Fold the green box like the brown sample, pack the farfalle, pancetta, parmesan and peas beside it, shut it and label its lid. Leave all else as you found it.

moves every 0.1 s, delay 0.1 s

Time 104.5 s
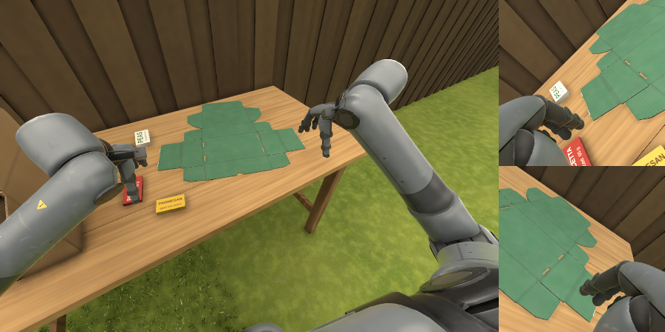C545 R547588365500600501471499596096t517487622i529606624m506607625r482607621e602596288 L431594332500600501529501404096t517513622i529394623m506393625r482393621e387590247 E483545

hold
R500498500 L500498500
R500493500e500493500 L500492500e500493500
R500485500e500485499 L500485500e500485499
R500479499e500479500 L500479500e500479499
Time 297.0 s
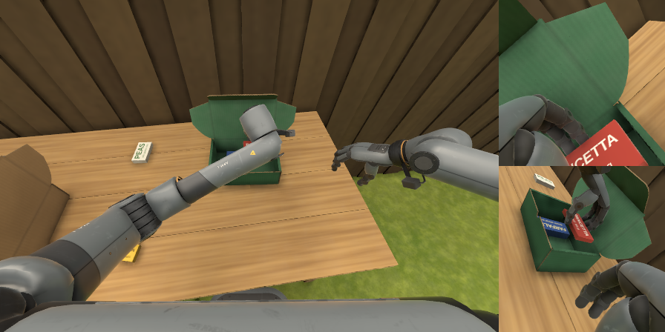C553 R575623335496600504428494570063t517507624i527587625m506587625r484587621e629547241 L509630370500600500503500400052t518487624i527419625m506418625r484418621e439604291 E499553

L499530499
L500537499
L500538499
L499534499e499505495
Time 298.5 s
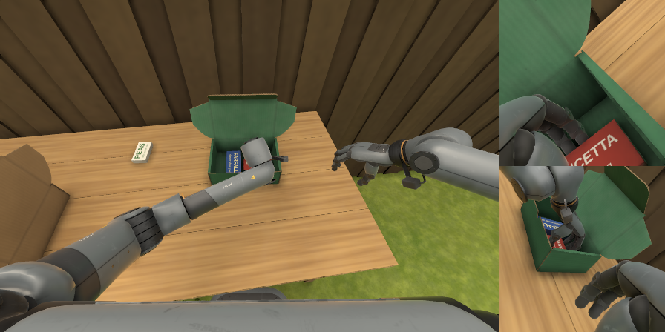C553 R575623336496600504428494570063t517507624i527587625m506587625r484587621e629547241 L509656370500600500503500400054t517489624i527418625m506418624r484418621e440608286 E499553

Lt500492500i500505500m500502500
Lt500497500i500502500m500501500
Lt500501500i500499500m500499500r500499500
Lt500501500i500499500m500498500r500498500
Lt500502500i500498500m500497500r500497500
Lt500502500i500497500m500497500r500497500
Lt500506500i501494500m500493500r500494500
Lt500506500i501491500m500491500
Lt500505500i501491500m500491500
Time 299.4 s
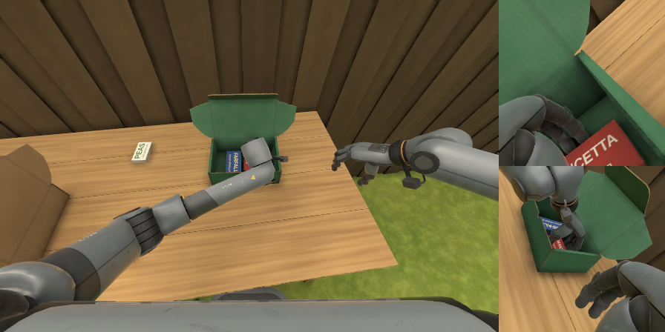C553 R575623336496600504428494570063t517507624i527587625m506587625r484587621e629547241 L509656370500600500503500400064t517494624i527413625m506412624r484412621e440608286 E499553

Li501493500
L499499500i500498500m500495501
L499486500i500502500
L500470500i500504500m500500501
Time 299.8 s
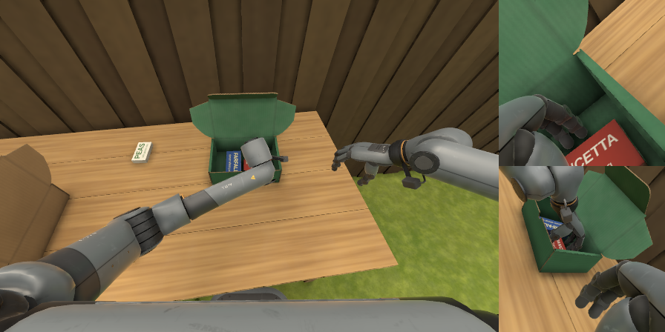C553 R575623335496600504428494570063t517507624i527587625m506587625r484587621e629547241 L509652369500600500503500400072t517496624i528409625m506406625r484411621e440608286 E499553

L500462500m500504500
L500461501
L500462501e499491510
L497465500500501500500t500503500i500497500m500498500r500497500e495491509
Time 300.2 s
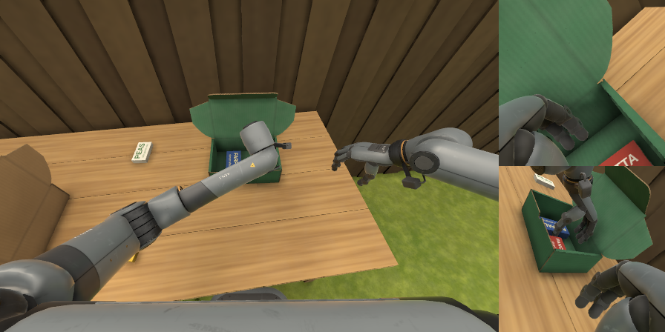C553 R575623335496600504428494570063t517507624i527587625m506587625r484587621e629547241 L509636370500600500503500400070t517496624i527411625m506410625r484411621e439605289 E499553

L482478497500507500500m500498500
L467492492499514500500m500498500r500497500
L458499490499518500500t500504500i500497500m500497500r500496500
L456499490500519500500t500503500
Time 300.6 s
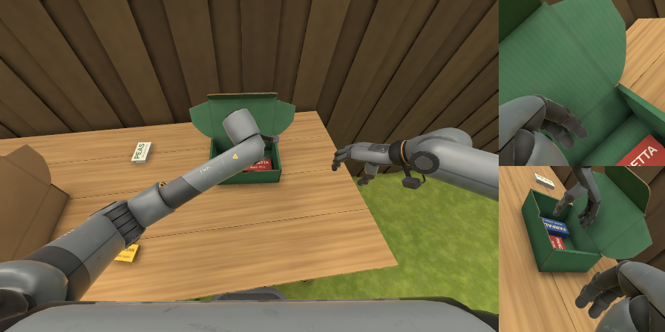C553 R575623335496600504428494570063t517507624i527587625m506587625r484587621e629547241 L495632366500600500482500402078t517500624i528407625m506406625r483406621e426605285 E499553

L457499490500519500500t500505500i500495500m500495500r500495500
L459499490499518500500t500502500i500497500m500497500r500497500
L459499489499518499500t500505500i501494500m500494500r500495500
L459499487500518499500t500503500i500497500m500497500r500497500e459484479
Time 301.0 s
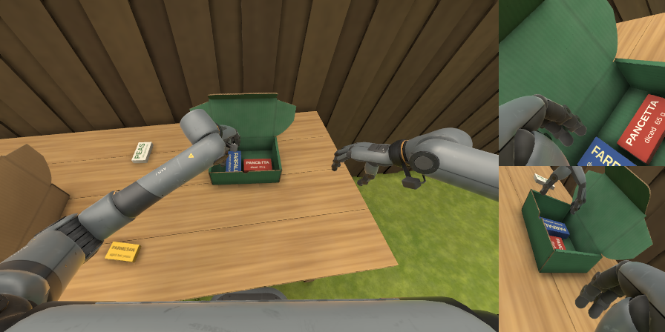C553 R575623335496600504428494570063t517507624i527587625m506587625r484587621e628547241 L476631361500600500455500411089t516506624i528400625m506401625r483401621e407602276 E499553

L459499484500518500500t501506499i500495500m500494500r499494500
L459499482500518500500t501503500i500498500m500497500r500497500
L460500479499518500500t500505499i500495499m500494500r499494500
L461500476499518500500t500502500i500499500m500498500r500498500
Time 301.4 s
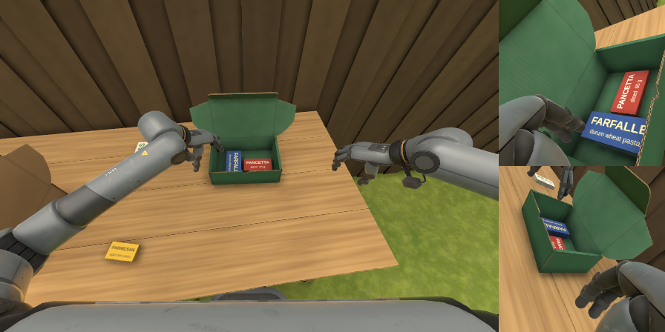C553 R575623335496600504428494570063t517507624i527587625m506587625r484587621e629547241 L459631353500600500432500426096t517510623i529396624m506395625r482395621e391593265 E499553

L463500474499517500500t500503499i500497499m500497500r500497500
L465501472499516500500
L466502469499516500500
L467502467500516500500
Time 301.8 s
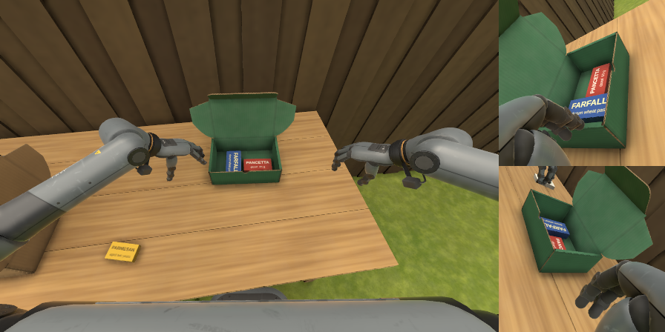C553 R575623335496600504428494570063t517507624i527587625m506587625r484587621e629547241 L446631342500600500418500443096t517513622i529394623m506394625r482393621e380582253 E499553

L468502465499515500500
L469502463499515500500e489478469
L469503460499515500500
L469503457499516500500
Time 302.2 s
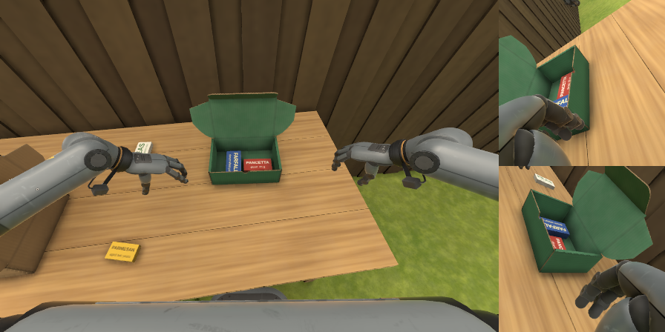C553 R575623335496600504428494570063t517507624i527587625m506587625r484587621e629547241 L431632324500600501406500466096t517513622i529394623m506394625r482393621e375571239 E499553

L469503456499516500500
L468504455499515500500
L468504455499515501500
L469503455498516501500
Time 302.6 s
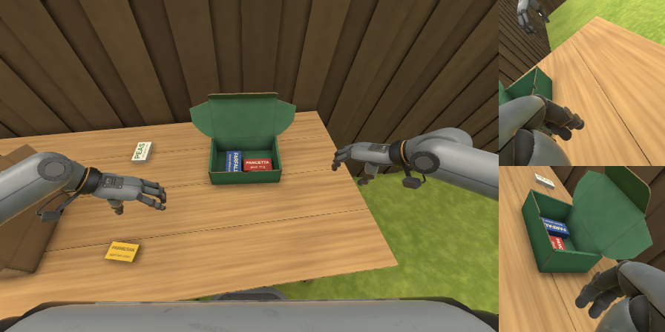C553 R575623335496600504428494570063t517507624i527587625m506587625r484587621e629547241 L420633307500600501401501486096t517513622i529394623m506394625r482393621e374564224 E499553

L469503455498516500500
L470506457499515500500
L475516465499512501500
L482524475498508501500
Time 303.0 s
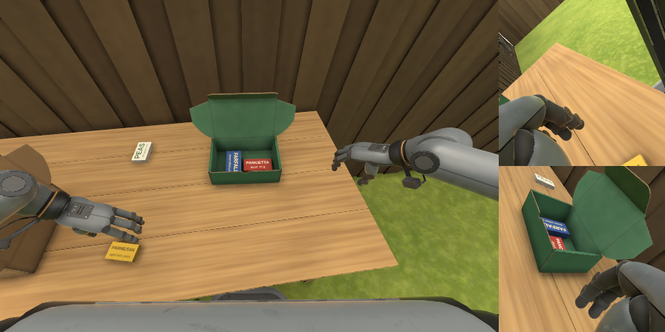C553 R575623336496600504428494570063t517507624i527587625m506587625r484587621e629547241 L408638289500600501400500510096t517513622i529394623m506394625r482393621e377564211 E499553

L490518486498504501500
hold
L499501499
hold
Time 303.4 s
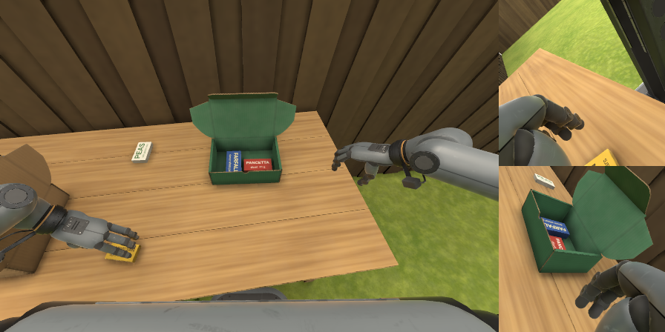C553 R575623335496600504428494570063t517507624i527587625m506587625r484587621e629547241 L406641287500600500401500512096t517513622i529394623m506394625r482393621e378565210 E499553

hold
hold
L499500501
L499500501
hold
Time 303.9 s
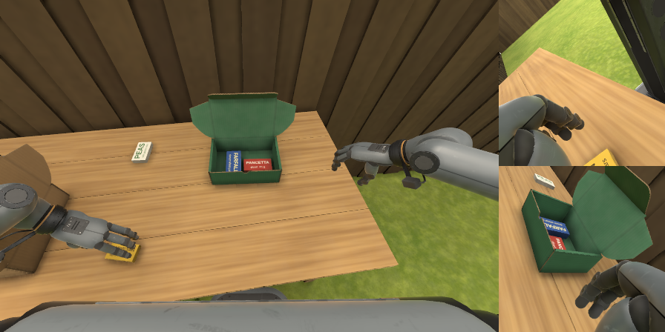C553 R575623335496600504428494570063t517507624i527587625m506587625r484587621e629547241 L406641287500600500401500512096t517513622i529394623m506394625r482393621e378565210 E499553

hold
L500514502500499500500
L500527504500498500500
L500528504
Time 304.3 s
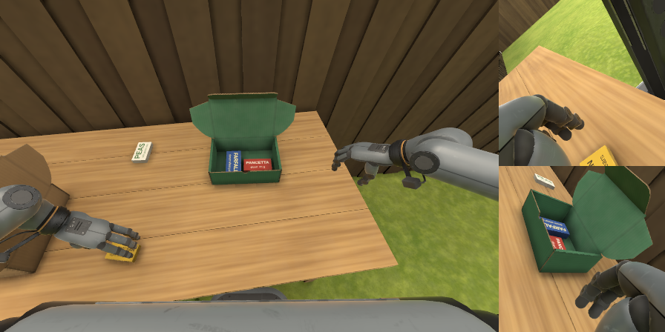C553 R575623336496600504428494570063t517507624i527587625m506587625r484587621e629547241 L406647288500600499401500510096t517513622i529394623m506394625r482393621e377567213 E499553

L500523502
L500520500e500506505
L500518499e500505505
L500511499
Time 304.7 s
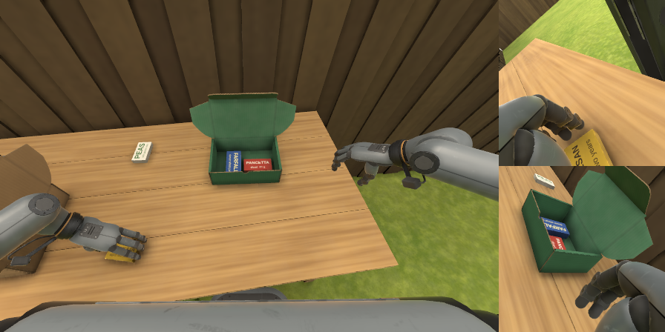C553 R575623335496600504428494570063t517507624i527587625m506587625r484587621e629547241 L406657288500600499401500510096t517513622i529394623m506394625r482393621e377571215 E499553

L500504500
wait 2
Lt500498501i500502501m500502500r500502500
hold
Lt500495502r500502500
Lt500494501i499506501m500506500r501506500
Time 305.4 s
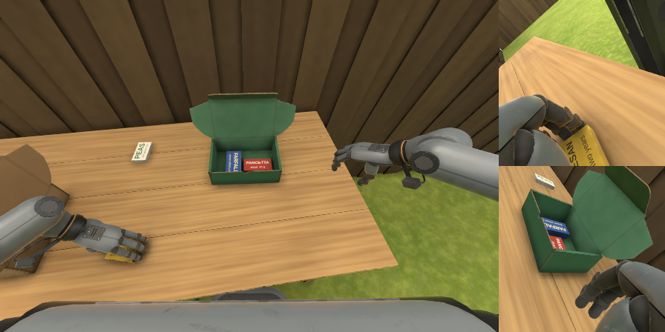C553 R575623335496600504428494570063t517507624i527587625m506587625r484587621e629547241 L406657288500600500400500510096t517509623i529396624m506395625r482396621e377571215 E499553

Li499507501m500510500r501510500
Lt500495500m500504499r500504500
Lt500496500i500504500m500504500r500504500
Lt500499500i500499500m500500499r500502500
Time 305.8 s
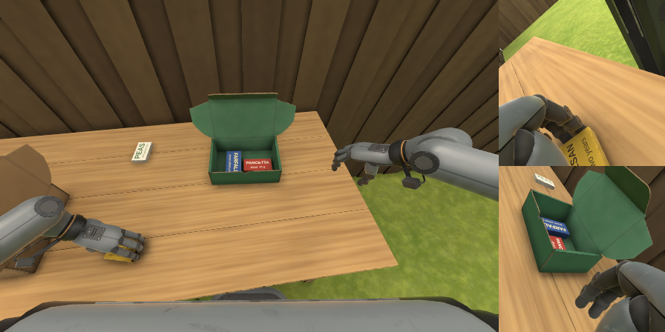C553 R575623335496600504428494570063t517507624i527587625m506587625r484587621e629547241 L406657288500600500400500510084t517503624i528403625m506403625r483403621e377571215 E499553

Lt500496501i500502500m500502500r500505500
Lt500491502i500504501m500503500
Lt500489502i500505501
Lt500490501i500505501m500504500
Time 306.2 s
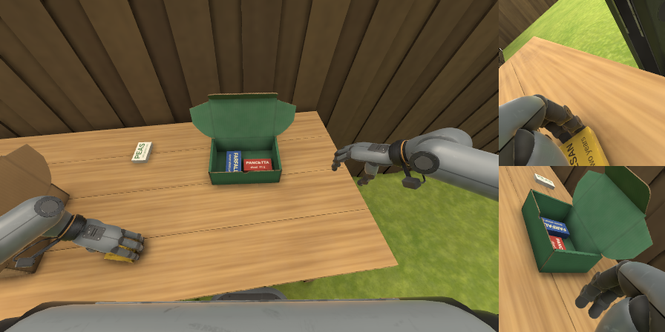C553 R575623335496600504428494570063t517507624i527587625m506587625r484587621e629547241 L406657288500600500400500510081t517500624i528404625m506403624r483408621e377571215 E499553

Lr500501500
hold
Lt500492501
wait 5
L500481500
L500461500
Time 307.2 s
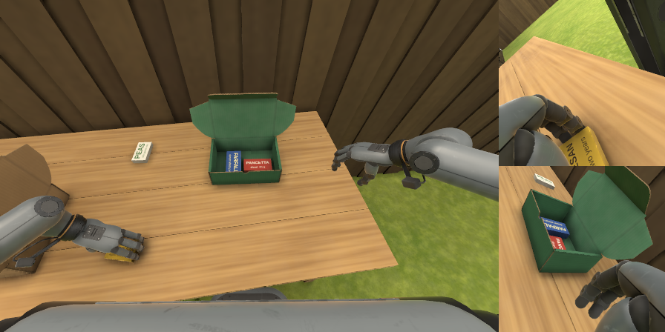C553 R575623335496600504428494570063t517507624i527587625m506587625r484587621e629547241 L406654288500600500400500510081t517501624i528404625m506403624r483408621e377570214 E499553

L501453500
L501454501
L503458504
L507464508
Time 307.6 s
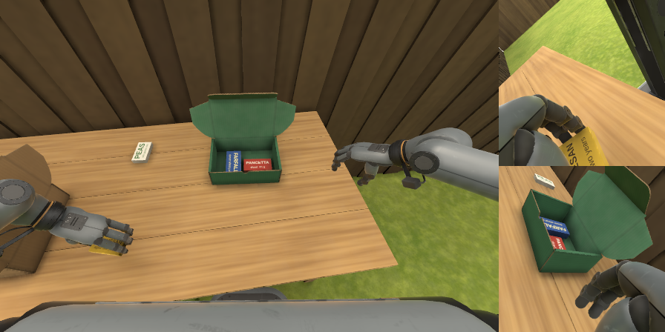C553 R575623336496600504428494570063t517507624i527587625m506587625r484587621e629547241 L406635289500600500401500510081t517501624i528404625m506403624r483408621e377564211 E499553

L516473517500499499500t502492501e495493513
L525481526
L533489534500498500500
L537495538500498500500
